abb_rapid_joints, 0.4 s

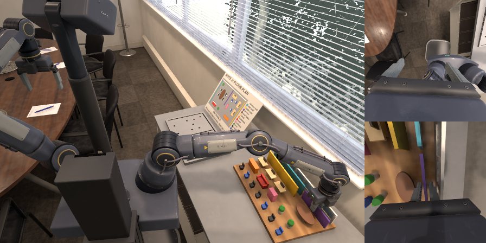R joints 95 64 -34 27 37 74 -119, -73 -818 58, 0 0 -100, 15 -99 0, 18. L joints -35 -13 -12 90 -22 110 17, 276 269 514, 0 0 -100, 0 -100 0, 110. Torso joints 544. Base. Camera -568 -225 958, 79 -5 -62, -8 -100 -2
T_ROB_R: MoveAbsJ [95.2,64.3,-33.7,27.1,37.1,73.8,-119.2], vmax, fine, tool0;
T_ROB_R: g_MoveTo 17.8;
T_ROB_L: MoveAbsJ [-34.6,-13.3,-11.7,89.7,-22.5,110.2,16.8], vmax, fine, tool0;
T_ROB_L: g_MoveTo 110.0;
Set_torso [544.3];
Set_base [0.0,0.0,0.0];

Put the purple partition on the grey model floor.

T_ROB_R: MoveAbsJ [95.2,64.2,-33.7,27.1,37.1,73.9,-119.1], vmax, fine, tool0;
T_ROB_R: g_MoveTo 0.0;
